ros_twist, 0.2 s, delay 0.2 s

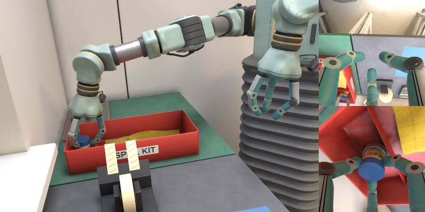R 673 -436 60, 19 -17 -97, 22 97 -13, 39, tips 0 -28 145, 25 13 146, -22 14 146. L 467 26 170, 7 -15 -99, 20 97 -14, 30, tips 0 23 147, 20 -11 146, -20 -11 146. Base. Camera 1101 195 435, -74 -57 -36, -59 80 -7

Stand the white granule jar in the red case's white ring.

right_twist: {linear: {x: 0.001, y: 0.000, z: -0.001}, angular: {x: 0.00, y: 0.00, z: 0.00}}
right_gripper: {position: 0.024}
right_thumb: {thumb_x: 0.000, thumb_y: 0.000, thumb_z: 0.000}
right_index: {index_x: 0.000, index_y: 0.000, index_z: 0.000}
right_middle: {middle_x: 0.000, middle_y: 0.000, middle_z: 0.000}
left_twist: {linear: {x: 0.000, y: 0.000, z: 0.000}, angular: {x: 0.00, y: 0.00, z: 0.00}}
left_gripper: {position: 0.031}
left_thumb: {thumb_x: 0.000, thumb_y: 0.000, thumb_z: 0.000}
left_index: {index_x: 0.000, index_y: 0.000, index_z: 0.000}
left_middle: {middle_x: 0.000, middle_y: 0.000, middle_z: 0.000}
cmd_vel: {linear: {x: 0.000, y: 0.000}, angular: {z: 0.00}}
